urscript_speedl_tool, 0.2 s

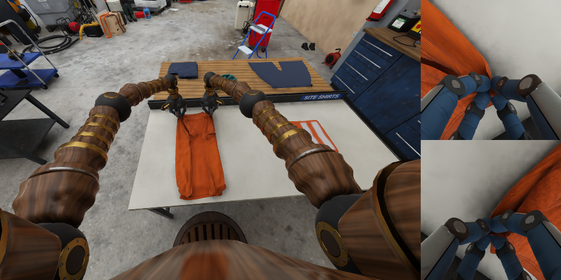R -1 769 792, 0 100 2, -99 0 -12, 0, tips 0 -8 179, 12 -1 175, -2 11 180, -12 2 179. L -236 768 763, 0 100 2, -99 0 -11, 4, tips 0 12 179, 12 -1 179, -1 -12 180, -13 -2 180. Base. Head -5 55. Camera 809, 0 82 57, 100 0 0

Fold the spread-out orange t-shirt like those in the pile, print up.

speedl(in_tool([0.007, 0.001, 0.058, 0.01, 0.10, 0.01]), a=5) # right
rq_move(255) # right
set_thumb([0.000, 0.000, 0.000]) # right
set_index([0.004, -0.002, 0.005]) # right
set_middle([0.000, 0.000, 0.000]) # right
set_ring([0.000, 0.000, 0.000]) # right
speedl(in_tool([0.014, -0.001, 0.052, 0.01, 0.06, 0.00]), a=5) # left
rq_move(255) # left
set_thumb([0.000, 0.000, 0.000]) # left
set_index([0.003, -0.001, 0.005]) # left
set_middle([0.003, -0.002, 0.006]) # left
set_ring([-0.001, 0.002, 0.005]) # left
set_base([0.000, 0.000, 0.00])
set_head([0.00, 0.00])
